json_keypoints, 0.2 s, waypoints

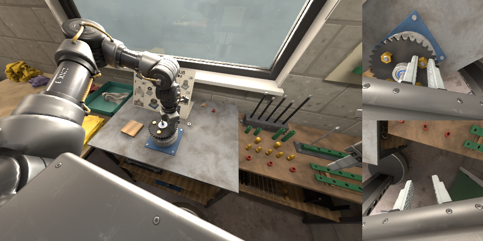R 430 -360 251, 0 0 -100, 54 -84 0, 39. L 454 218 131, 0 0 -100, -70 -72 0, 20. Base. Head 22 49. Camera 122 30 608, 61 25 -75, 38 -92 0
{"right": {"points": [429.9, -359.6, 370.9, 414.2, -335.2, 250.8, 446.1, -384.5, 250.9]}, "left": {"points": [453.8, 218.5, 250.7, 440.0, 204.0, 130.7, 467.8, 232.4, 130.6]}, "base": [0.0, 0.0, 0.000], "head": [0.391, 0.852]}

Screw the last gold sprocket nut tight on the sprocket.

{"right": {"points": [429.4, -360.1, 370.9, 413.8, -335.7, 250.8, 445.7, -385.0, 251.0]}, "left": {"points": [453.9, 218.9, 250.5, 443.9, 216.7, 130.6, 463.7, 220.5, 130.5]}, "head": [0.386, 0.851]}
